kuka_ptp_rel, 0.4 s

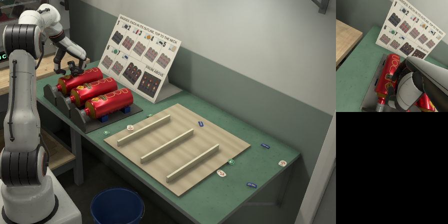R joints -59 27 79 -46 77 53, 442 533 105, -22 3 -98, 97 -10 -22, 8, tips 24 45 154, 25 88 156, 9 62 105, -14 57 94, -30 55 84. Torso joints 467. Base. Camera -172 -921 949, 53 65 -55, 80 -60 7

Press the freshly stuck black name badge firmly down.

PTP_REL {A1 0.04, A2 0.15, A3 0.11, A4 0.06, A5 -0.30, A6 0.18}
GRIP(9.0)
